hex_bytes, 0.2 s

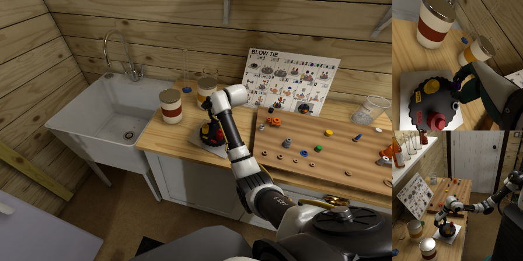R 82 560 576, 0 100 0, -35 0 94, 21, tips 15 26 124, 23 63 125, 6 63 125, -10 43 56, -22 42 51. Base. Head -21 48. Camera 1548, 0 75 67, 100 0 0

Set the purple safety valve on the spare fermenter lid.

80580184D80E806800EEF800800800800800800800800800800800800800800800800800800800800
